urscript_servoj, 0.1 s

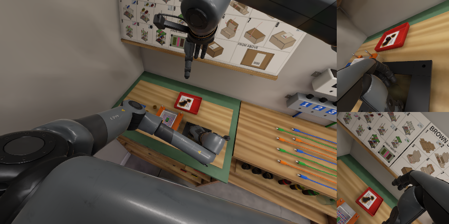R joints 96 44 -62 101 -111 94 -105, 503 49 453, 0 0 -100, 100 0 0, 96, tips 17 -13 122, 29 106 123, 6 107 125, -18 107 121. L joints 53 12 -97 90 26 -98 140, 432 -61 32, 0 0 -100, -79 -62 0, 42, tips 17 -18 124, 26 -76 125, 6 -76 124, -13 -40 67. Torso joints 769. Base. Head 16 56. Camera 119 20 712, 54 15 -83, 28 -96 0
servoj([1.6694, 0.7623, -1.0766, 1.7565, -1.9376, 1.6344, -1.8406]) # right
rq_move(0) # right
set_thumb([0.017, -0.013, 0.122]) # right
set_index([0.029, 0.106, 0.123]) # right
set_middle([0.006, 0.107, 0.125]) # right
set_ring([-0.018, 0.107, 0.121]) # right
servoj([0.9237, 0.2082, -1.6998, 1.5665, 0.4520, -1.7148, 2.4350]) # left
rq_move(144) # left
set_thumb([0.017, -0.018, 0.124]) # left
set_index([0.026, -0.076, 0.125]) # left
set_middle([0.006, -0.076, 0.124]) # left
set_ring([-0.013, -0.040, 0.067]) # left
set_torso([0.769])
set_base([0.000, 0.000, 0.0000])
set_head([0.2788, 0.9769])

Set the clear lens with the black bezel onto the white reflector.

servoj([1.6692, 0.7624, -1.0767, 1.7554, -1.9375, 1.6339, -1.8415]) # right
servoj([0.9238, 0.2077, -1.7001, 1.5646, 0.4526, -1.7140, 2.4345]) # left
rq_move(152) # left
set_thumb([0.017, -0.020, 0.124]) # left
set_index([0.026, -0.073, 0.125]) # left
set_middle([0.006, -0.074, 0.124]) # left
set_base([0.000, 0.000, -0.0001])
